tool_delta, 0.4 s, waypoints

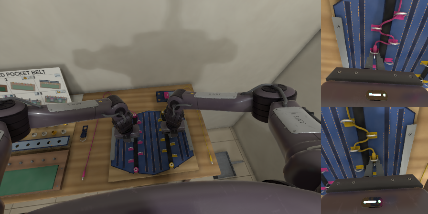R 59 722 315, 0 100 0, 99 0 13, 8. L -156 721 288, 0 100 0, 99 0 12, 8. Base. Camera 1592, 0 82 57, 100 0 0

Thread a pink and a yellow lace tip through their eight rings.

R470500500500500501492 L470500499499500500492 B499500500
